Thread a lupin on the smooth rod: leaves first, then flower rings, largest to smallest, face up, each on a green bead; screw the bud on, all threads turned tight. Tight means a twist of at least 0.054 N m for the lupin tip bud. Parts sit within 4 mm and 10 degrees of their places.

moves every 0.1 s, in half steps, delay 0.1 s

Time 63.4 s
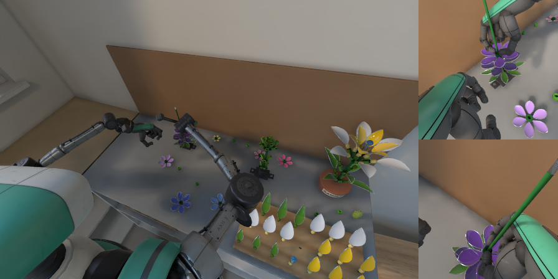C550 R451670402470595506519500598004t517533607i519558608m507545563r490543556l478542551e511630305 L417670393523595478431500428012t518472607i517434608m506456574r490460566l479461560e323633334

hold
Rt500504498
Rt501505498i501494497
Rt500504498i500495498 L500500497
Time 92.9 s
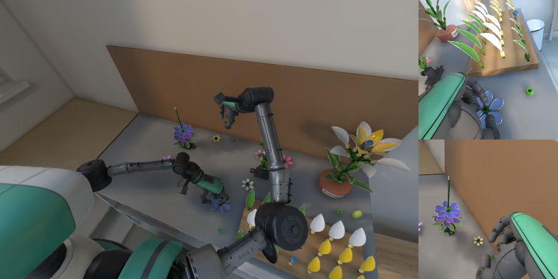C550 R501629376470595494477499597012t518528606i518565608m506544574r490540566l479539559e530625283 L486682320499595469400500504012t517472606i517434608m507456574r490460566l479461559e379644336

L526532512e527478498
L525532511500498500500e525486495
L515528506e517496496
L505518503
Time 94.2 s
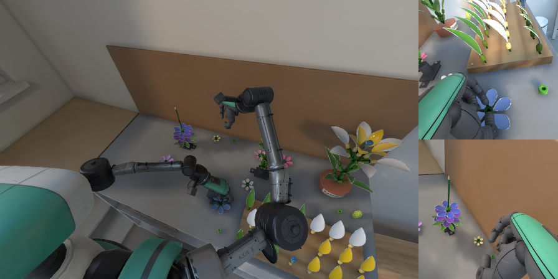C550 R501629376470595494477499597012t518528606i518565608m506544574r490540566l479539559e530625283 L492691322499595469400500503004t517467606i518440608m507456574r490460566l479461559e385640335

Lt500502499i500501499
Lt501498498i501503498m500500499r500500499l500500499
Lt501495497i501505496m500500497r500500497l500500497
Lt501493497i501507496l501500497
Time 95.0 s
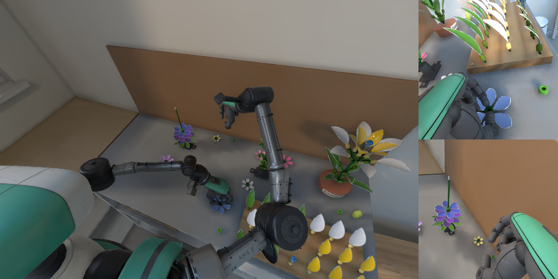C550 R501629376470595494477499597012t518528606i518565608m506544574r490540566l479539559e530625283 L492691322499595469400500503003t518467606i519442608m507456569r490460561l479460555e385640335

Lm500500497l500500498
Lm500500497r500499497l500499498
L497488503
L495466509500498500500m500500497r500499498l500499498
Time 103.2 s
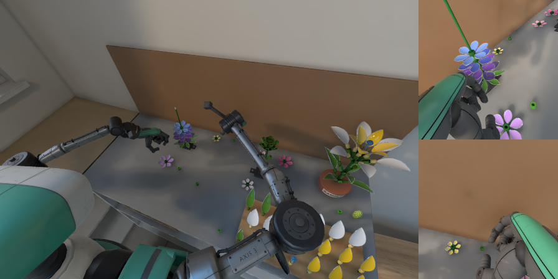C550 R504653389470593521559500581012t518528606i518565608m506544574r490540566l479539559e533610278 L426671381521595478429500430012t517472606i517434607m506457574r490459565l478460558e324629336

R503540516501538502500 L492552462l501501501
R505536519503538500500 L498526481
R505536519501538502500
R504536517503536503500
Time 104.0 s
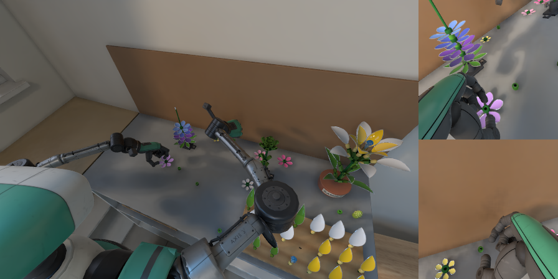C550 R506668397483592536591500541012t518528606i518565608m506544574r490540566l479539559e526614291 L425682372521595478427500431011t517472606i517434607m506457574r490460566l479461559e319633332

R502538519503536500500
R502538519503536500500
R502536519503536500500
R502536519501536502500
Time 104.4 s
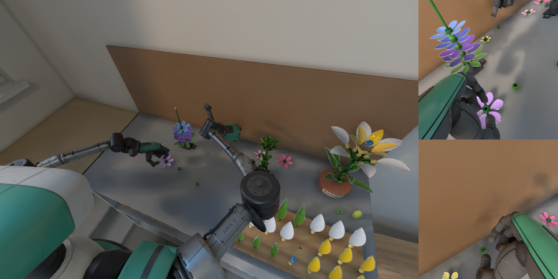C550 R508677402494591542599500514012t518528606i518565608m506544574r490540566l479539559e517618301 L425682372521595478427500431011t517472606i517434607m506457574r490460566l479461559e320633332

R502536519501536502500
R501530514502530499500
R500522510502520499500
R501508504502510499500
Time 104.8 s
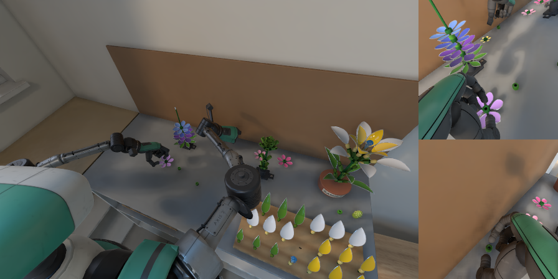C550 R508683405503590543600500493012t518528606i518565608m506544574r490540566l479539559e510622307 L425682372521595477427500431011t517472606i517434607m506457574r490460566l479461559e320633332

hold
hold
R500500500
hold
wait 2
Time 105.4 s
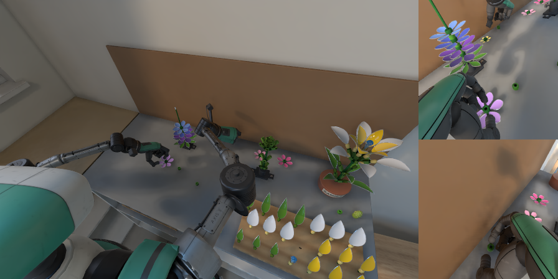C550 R508684406505590543599500488012t518528606i518565608m506544574r490540566l479539559e507623309 L425682372521595477427500431011t517472606i517434607m506457574r490460566l479461559e320633332

R512512495
R521524491e509504492
R527532488e511506491
R522530492e508508494
R513528494
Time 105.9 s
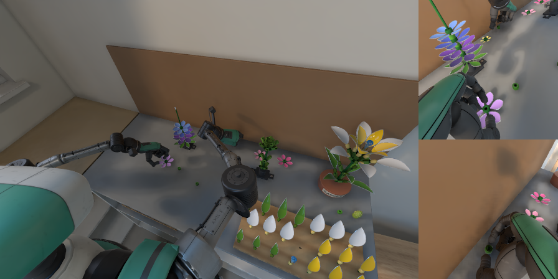C550 R512688404505590543599500488012t518528606i518565608m506544574r490540566l479539559e509624308 L425682372521595477427500431011t517472606i517434607m506457574r490460566l479461559e320632332

R506520498
hold
R500502500
hold
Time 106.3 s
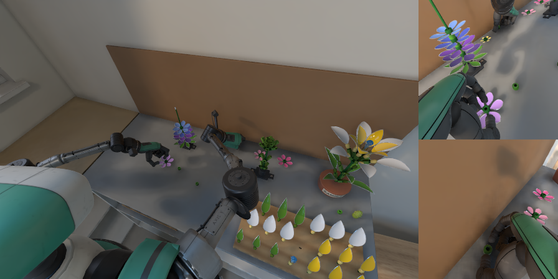C550 R514693404505590543599500488012t518528606i518565608m506544574r490540566l479539559e509626307 L425682372521595477427500431011t517472606i517434607m506457574r490460566l479461559e320633332

Rt500505500i501495500
hold
Ri500495500
Rt500502500i500495500
Ri500495500
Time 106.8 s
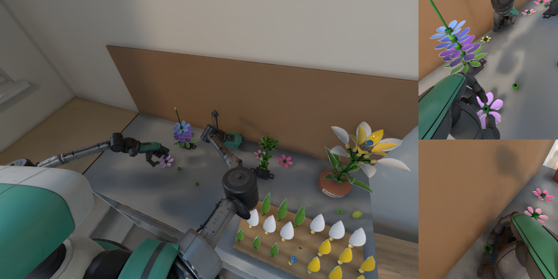C550 R514693404505590543599500488005t518532606i518561608m506544574r490540566l479539559e509626307 L425682372521595477427500431011t517472606i517434607m506457574r490460566l479461559e320633332

Rt500499499i500499499
Rt500502498i500498498m500500498r500501498l500501499
Rt501505497i501496497m500500497r500500497l501500497
Rm500500497r500500497l501500497
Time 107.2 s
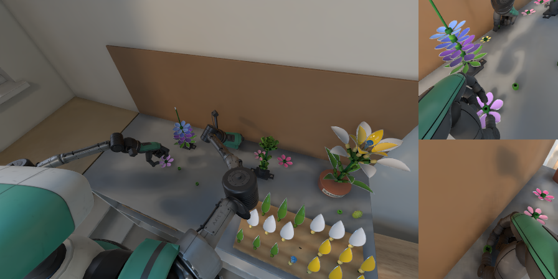C550 R514693404505590543599500488004t518533605i518559607m506544573r490540565l479539559e509626307 L425682372521595477427500431011t517472606i517434607m506457574r490460566l479461559e320633332

Rt500506498i501493497m500500497r500500497l501501497
Rm500500497r500500497l501500498
Rt500506498i501492497m500500497r500500497l500500498
Rm500500497r500500497l500500498
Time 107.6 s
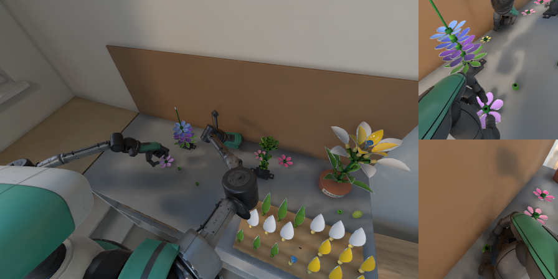C550 R514692404505590543599500488003t518534606i518558608m506544569r491540561l479539555e509626307 L425682372521595477427500431011t517472606i517434607m506457574r490460566l479461559e320633332

R499498498m500500497l500500498
R496480498500498500500m500500497r499501497l500501498
R487456497500494500500
R470434498500482500500t501508497i502492496m500501498l500501499
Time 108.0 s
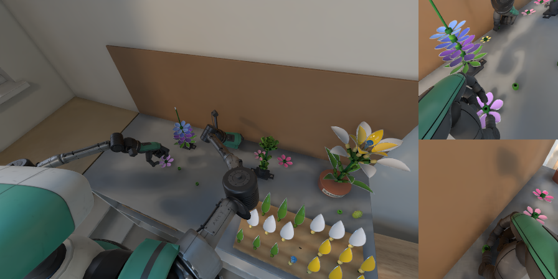C550 R513691403505590543599500489002t517534606i518557608m506544565r490540558l479540553e509625307 L425682372521595477427500431011t517472606i517434607m506457574r490460566l479461559e320633332

R452424495500470500500
R442422496500464500500t501508496m500501498r500502499l500501499e526460481
R441426497500462500500e522460482
R440432500500462500500e515466487
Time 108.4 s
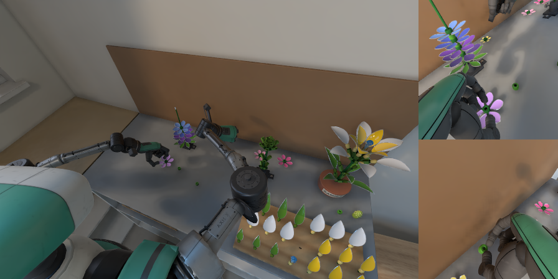C550 R503675403496590543600500510002t517534607i519557608m506545563r490542556l478541551e515617303 L425682372521595477427500431011t517472606i517434607m506457574r490460566l479461559e320633332

R440432500500462500500t501507496
R440432500500462500500t501505497i500495497
R442432501500462500500t501504498i500496498m500500501
R442434499500462500500m500500502r500500501l500500501
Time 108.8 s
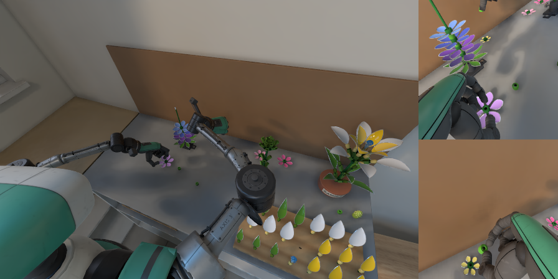C550 R491662403485590541594500535002t518534606i519557608m506545562r490543556l478541551e518612300 L425682372521595477427500431011t517472606i517434607m506457574r490460566l479461559e319633333

R440432500500462500500e504472492
R440432500500462500500e501470494
R440432500500462500500
R440432500500462500500
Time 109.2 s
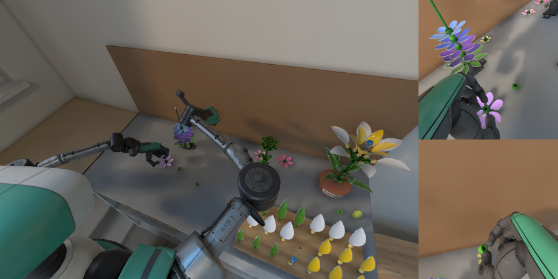C550 R478648403475590535581500559002t518534607i519557608m506545564r490543557l478542552e518606300 L425682372521595478427500431011t517472606i517434607m506457574r490460566l479461559e320633332

R440432500500462503500
R439432501501462502500
R438434500500462500500
R438436500500464500500
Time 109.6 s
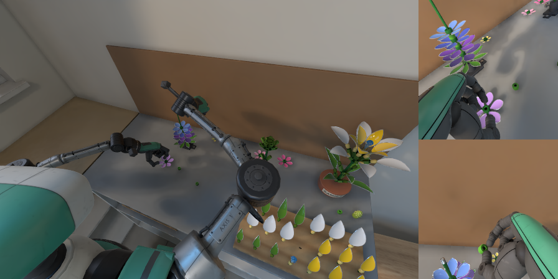C550 R465635403466590527562500578002t518534607i519557608m506545564r490543557l478542552e515603301 L425682372521595477427500431011t517472606i517434607m506457574r490460566l479461559e320633332

R440444500500464500500e479480515
R448466499500470500500e483488511
R458484499500476500500e486496511
R474496500501486502500e494500505
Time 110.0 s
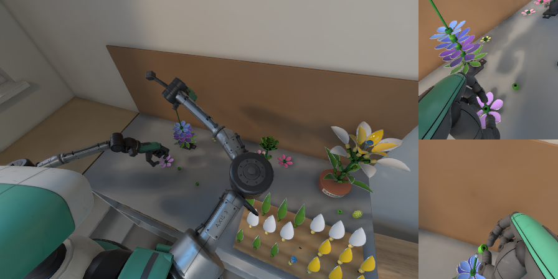C550 R454625403461590518543500590002t518534607i519557608m506545564r490543557l478542552e512600304 L425682372521595478427500431011t517472606i517434607m506457574r490460566l479461559e320633332

hold
hold
hold
hold
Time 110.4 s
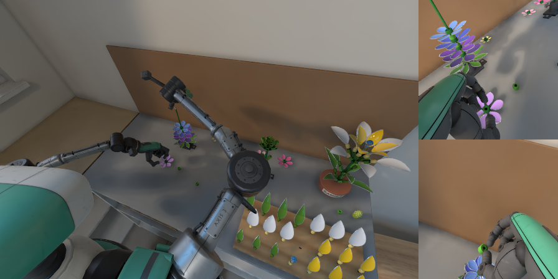C550 R451625403459590517539500592002t518534607i519557608m506545564r490543557l478542552e512600304 L425682372521595477427500431011t517472606i517434607m506457574r490460566l479461559e320633332

R499508498 L505512512
R500516497 L509526521
R502522499 L512534524
R502528499 L511532522
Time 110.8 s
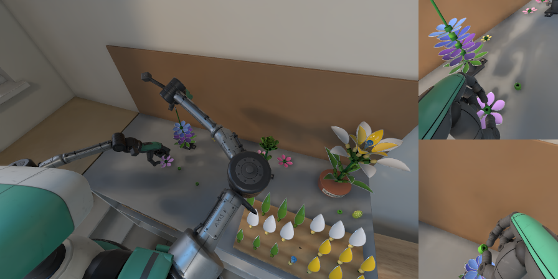C550 R451627403459590517539500592002t518534607i519557608m506545564r490543557l478542552e512601304 L426685374521595477427500431011t517472606i517434607m506457574r490460566l479461559e321634333

R499544498 L507526515e514504507
R499564498 L502520506t500497500i500502500
R500582500i500497499m500499501r500500501 L500510500t500495500i500505500
R500592500e507532499
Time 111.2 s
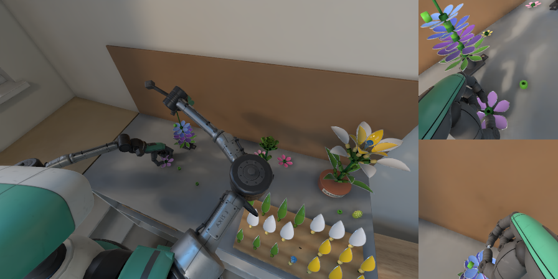C550 R452635403459590517539500592000t518537605i519554607m506545564r490543557l478542552e513605304 L427690378521595477427500431011t517471606i517434607m506457574r490460566l479461559e324635334

R499590498t499502500i500497499m500500499r500500499l501500500 Li500505500
R499578498 Li500505500
R499558498r500500499 Lt500499500i500505500
R499538498t501502499 Lt500502499i500501499
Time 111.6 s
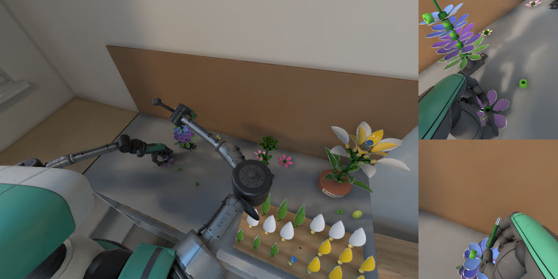C550 R452653403459590517539500592000t518537605i519554607m506545564r490542557l478542552e514611303 L427691378521595477427500431004t517467606i518440608m506457574r490460566l479461559e324635334

R499518498t501503498i501496498 Lt501498498i501502498m500500499r500500498l500500499
Rt501504498r500501499l500500499 Lm500500497r500500497l500500498
R499500498i501495497m500500499 Lt501496499i501504499r500500497l500500497
Rt501505498i501494497 Li500505498m500500497r500500497
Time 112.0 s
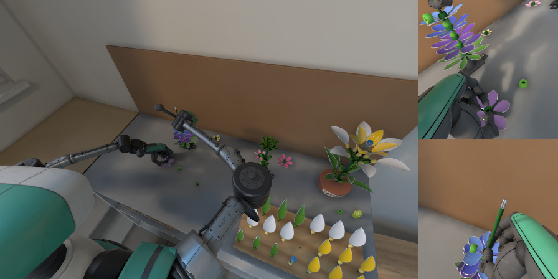C550 R452658402459590517539500592000t518538605i519554607m506545564r490543556l478542551e515613303 L427691378521595477427500431003t518467606i519441607m507457572r490460564l479461558e324635334

Lt500496498i501506498m500500497r500500497l501499498
Lt500494497i501507497m500500497r500500497l501499498
Lm500500497r500500497l501499498
R500500500
